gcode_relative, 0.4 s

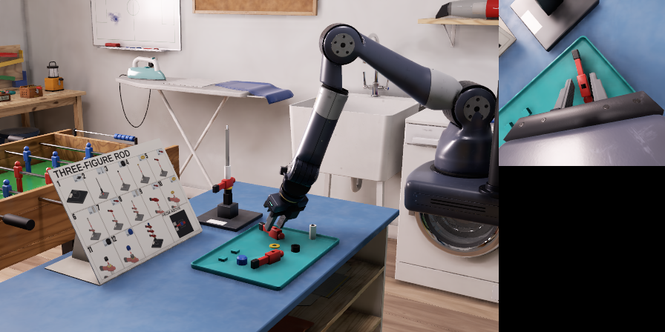R 524 173 782, 50 -22 -84, -41 -91 0, 32. Base. Camera -308 1640 1407, 51 -82 -26, -85 -53 0

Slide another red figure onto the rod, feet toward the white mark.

G91 G1 X0.0 Y0.0 Z-15.7
